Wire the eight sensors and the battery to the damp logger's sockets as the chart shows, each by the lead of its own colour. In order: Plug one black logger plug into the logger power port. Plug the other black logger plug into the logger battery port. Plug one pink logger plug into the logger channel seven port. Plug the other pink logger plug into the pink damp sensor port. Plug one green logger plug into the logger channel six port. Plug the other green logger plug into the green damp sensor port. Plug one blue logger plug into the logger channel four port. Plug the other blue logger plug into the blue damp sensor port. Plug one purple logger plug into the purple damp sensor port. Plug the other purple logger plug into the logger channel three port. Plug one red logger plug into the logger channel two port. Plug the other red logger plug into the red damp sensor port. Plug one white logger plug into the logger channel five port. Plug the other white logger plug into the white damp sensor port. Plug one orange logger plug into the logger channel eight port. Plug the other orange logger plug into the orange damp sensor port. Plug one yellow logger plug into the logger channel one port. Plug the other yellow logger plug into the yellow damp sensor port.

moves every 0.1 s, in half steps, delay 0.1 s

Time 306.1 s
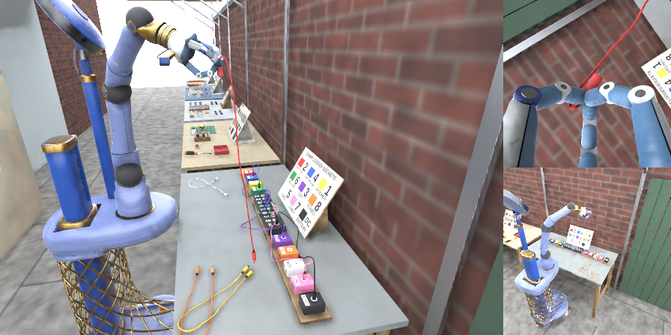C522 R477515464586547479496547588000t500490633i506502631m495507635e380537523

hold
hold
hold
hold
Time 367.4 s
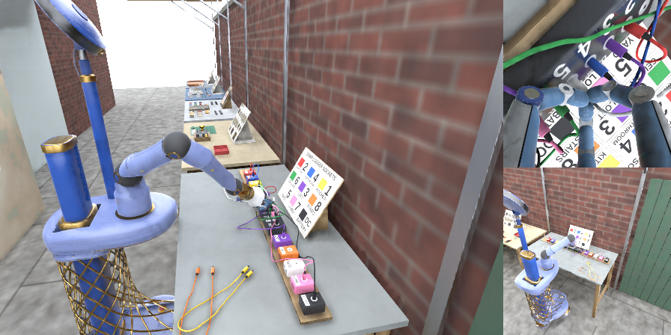C522 R517675561561561551545421541000t500494630i508503634m492503635e436579493

hold
Ri478489481
Rt500509493
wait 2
R500506500i478488481
R500498500
R500496500t500505495i484492486m516492486
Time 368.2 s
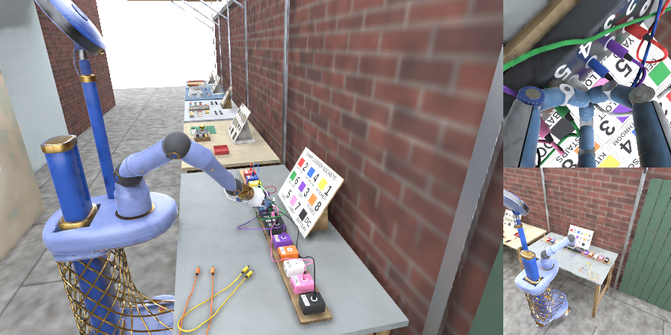C522 R517675561560561551546421541000t500494631i508504635m492503635e435579493

Rt500497499i496499493m504499493
Rt500492501i504504497m496504497
Rt500492502i505505498m495506498
Ri505506500m494505500
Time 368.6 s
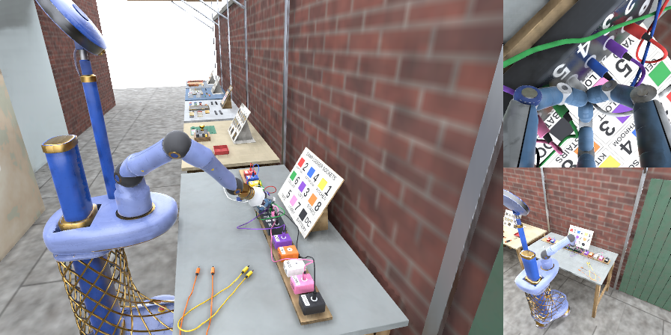C522 R517675561560562551546421541006t500489631i510505632m491505632e435579493

Ri503503501m495504501
Ri501501501m496502501
Rt500497500i502501500m495503500
Rt500495500i504502500m493504500
